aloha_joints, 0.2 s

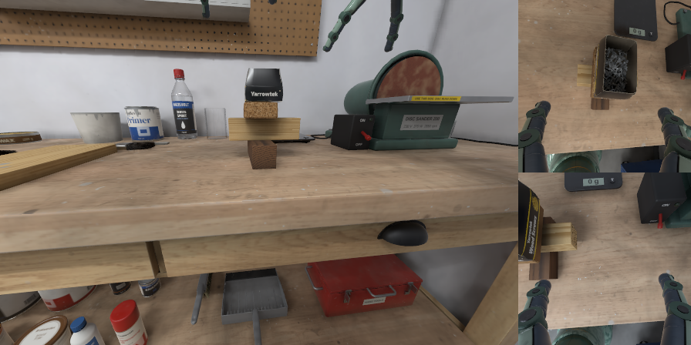R joints 106 59 -67 118 80 -100 146, 420 -203 1078, 52 -4 -85, -2 -100 3, 83, tips 0 -50 96, 0 49 97. L joints 110 17 -64 92 -102 101 -16, 446 -22 1130, 49 -19 -85, -4 -98 20, 83, tips 0 49 96, 0 -49 97. Torso joints 311. Camera 129 -12 981, 94 -11 -33, -12 -99 0
[1.920, 0.293, -1.110, 1.612, -1.784, 1.762, -0.284, 1.00, 0.000, 0.049, 0.096, 0.000, -0.049, 0.097, 1.854, 1.024, -1.174, 2.053, 1.405, -1.747, 2.547, 1.00, 0.000, -0.050, 0.096, 0.000, 0.049, 0.097, 0.311]

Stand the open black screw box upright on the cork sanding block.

done
